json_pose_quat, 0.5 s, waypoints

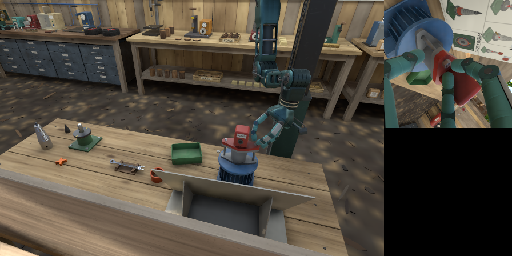R 19 411 214, 51 47 -72, 53 48 69, 33, tips 0 -46 152, 12 7 152, -12 7 152. Base. Camera 50 1076 692, 27 -78 -56, -95 -32 -1
{"arm": {"position": [0.019, 0.411, 0.214], "rotation": [0.150, 0.374, 0.848, 0.343], "gripper": 0.033, "thumb": [0.000, -0.046, 0.152], "index": [0.012, 0.007, 0.152], "middle": [-0.012, 0.007, 0.152]}, "base": [0.000, 0.000, 0.000]}

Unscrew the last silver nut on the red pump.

{"arm": {"position": [0.017, 0.423, 0.214], "rotation": [0.309, 0.768, 0.520, 0.210]}}
